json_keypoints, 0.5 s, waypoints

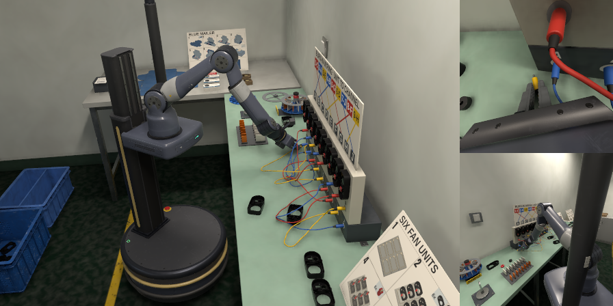R 595 298 16, 34 65 -68, 89 -46 0, 11. Base. Camera 1310 -1245 956, -50 71 -49, 83 55 -6
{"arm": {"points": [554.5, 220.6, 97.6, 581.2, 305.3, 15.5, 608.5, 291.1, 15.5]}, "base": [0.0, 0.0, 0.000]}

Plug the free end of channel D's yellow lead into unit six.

{"arm": {"points": [530.4, 140.8, 228.7, 572.7, 214.1, 143.0, 588.9, 202.0, 143.0]}, "base": [-0.2, 0.2, 0.000]}
